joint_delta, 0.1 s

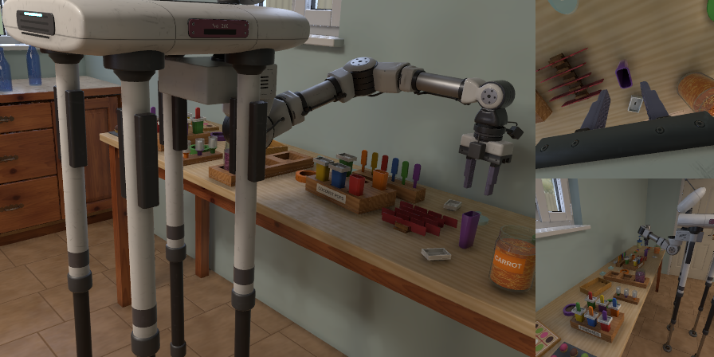R joints 10 112 96 81 68 88 -82, 600 -450 1022, 0 1 -100, -14 -99 -1, 47. Torso joints 638. Base. Camera -586 -974 1407, 65 70 -31, 74 -67 4

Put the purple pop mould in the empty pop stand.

R497501499503500499499500 B503491500
